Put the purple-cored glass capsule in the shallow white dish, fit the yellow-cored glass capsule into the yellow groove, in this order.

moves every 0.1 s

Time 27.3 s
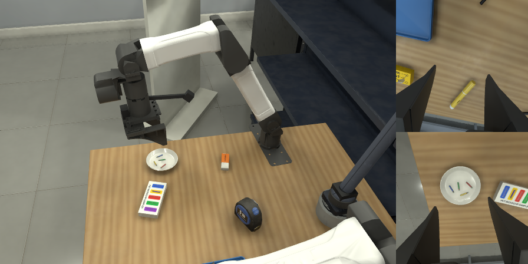C540 R476673447501600499524499403075 L512674305501600501525501403075

R500500500500500500487
R499504494500503500500
R498510484501506501476
R495515472501510502500
R492519461500513503488
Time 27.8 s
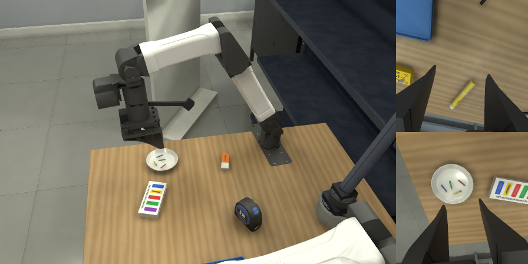C540 R475674442499600499517500401050 L512674305500600501525501403075

R491522456499515503500
R492524456499515504487
R492524459499516504500
R493524463499516504487
R496525471499514503500
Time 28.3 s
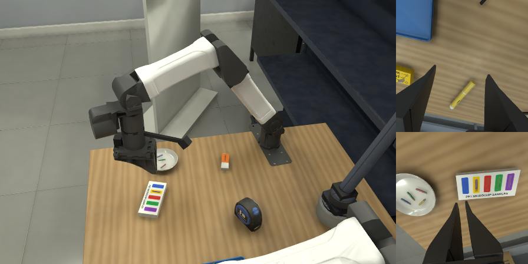C540 R472684420492600497488496401012 L512674305500600501525501403075

R498526478500512502500
R500523487501509501500
R500518494501505500500
R501513498
R501510499
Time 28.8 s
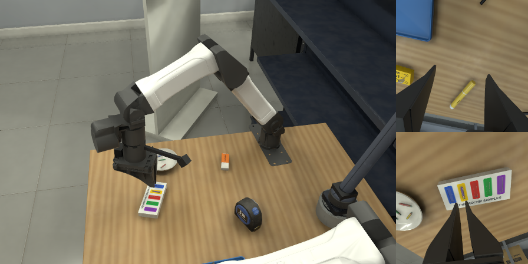C540 R471690416489599497478495402012 L512674305500600501525501403075

hold
hold
R500511497501500499500
R500514495501500498500
R501516495
R501515495501500498500
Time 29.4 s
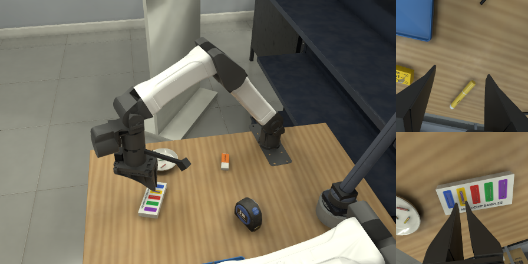C540 R472693415491600498479496402012 L512674305500600501525501403075

R500513496501500498500
R501512498
hold
hold
R500507498501500499494
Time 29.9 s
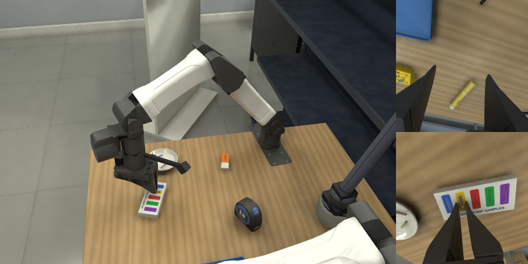C540 R472695415492600498479497402012 L512674305500600501525501403075

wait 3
R499505497500500500500
R498495498499500502500
R496485498498500504500
R496479498497500506500
R496477497496500506500
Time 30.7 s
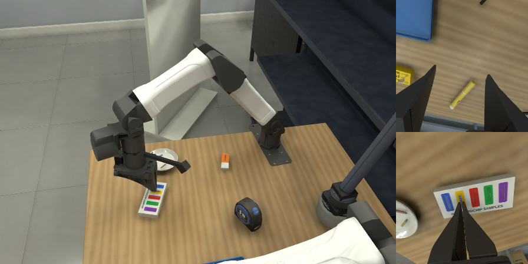C540 R471693415491600498479496402003 L512674305500600501525501403075

R497481497
R498487497498500504500
hold
hold
R499491510498509502500
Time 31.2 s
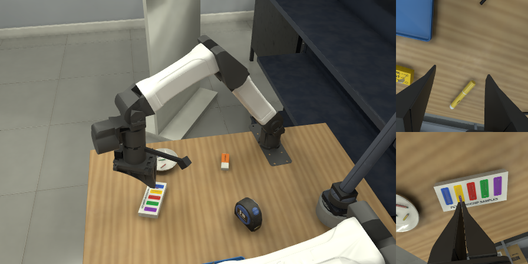C540 R471690414488599496479494402003 L512674305500600501525501403075

R501490522498518502500
R507490533497526501500
R510493540495530501500
R511496545495533501500
R510500546496534501500
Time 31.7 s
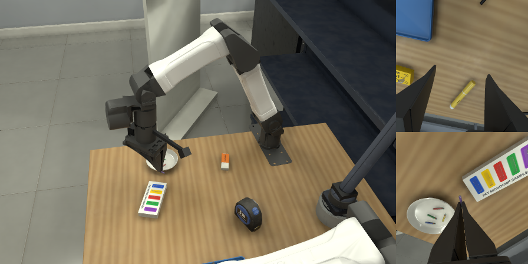C540 R475688431487599497441490420003 L512674305501600501525501403075

R509503542496534501500
R509505537496532502500
R507506530496528502500
R505507523496524502500
R501506513497516502500
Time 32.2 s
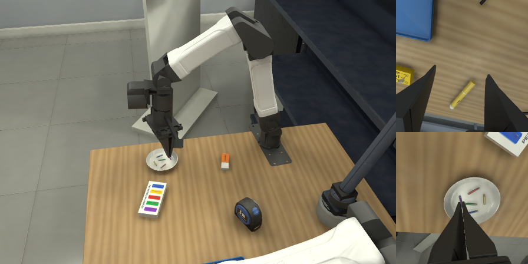C540 R479691448487599500410488458003 L512674305500600501525501403075

R500504507
R499500502499503502500
hold
hold
hold
R498501503501501499500
